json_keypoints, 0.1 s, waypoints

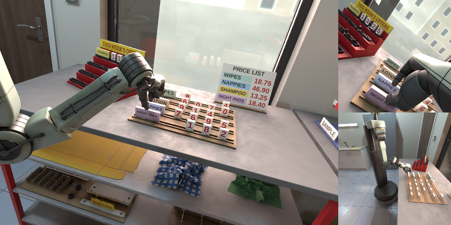R 542 58 937, 26 22 -94, 72 61 34, 11, tips 19 35 149, 20 78 150, 8 52 90, -13 48 80. Base. Camera 173 -541 1269, 55 70 -46, 82 -56 14
{"arm": {"points": [511.0, 31.7, 1050.3, 531.0, 48.6, 932.1, 553.3, 67.5, 942.7], "thumb": [19.3, 34.7, 148.8], "index": [20.4, 77.9, 150.1], "middle": [7.5, 52.1, 89.7], "ring": [-13.3, 48.4, 79.6]}, "base": [0.0, 0.0, 0.000]}

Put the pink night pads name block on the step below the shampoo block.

{"arm": {"points": [510.4, 32.2, 1037.3, 530.3, 49.0, 919.1, 552.5, 67.6, 929.5], "thumb": [19.4, 34.5, 148.8], "index": [21.0, 77.3, 150.0], "middle": [7.4, 52.2, 90.0], "ring": [-13.3, 48.4, 79.2]}, "base": [0.0, 0.0, -0.001]}
